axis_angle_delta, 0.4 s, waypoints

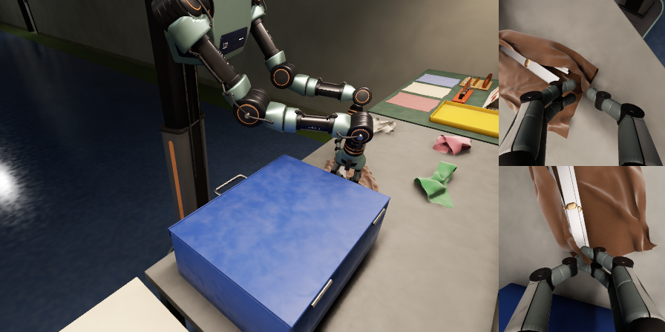R 561 -94 881, -5 24 -97, 99 -10 -8, 0, tips 0 -2 141, 12 5 145, -12 1 143. L 530 118 869, -17 -37 -92, -52 82 -23, 15, tips 0 16 144, 12 -16 145, -12 -16 145. Base. Camera 541 -968 1458, -29 79 -54, 94 35 0

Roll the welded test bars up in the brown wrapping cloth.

right position: 0.0 0.0 0.0; thumb: 0.0 2.0 -1.3; index: 0.0 -1.9 -1.0; middle: 0.0 -1.5 -0.8
left position: 0.0 0.1 -1.4; rotation: 0.40 -0.57 0.72 0.1; gripper: 2.2; thumb: 0.0 0.5 0.2; index: 0.0 -0.3 0.1; middle: 0.0 -0.3 0.1
base: 0.1 0.0 0.0
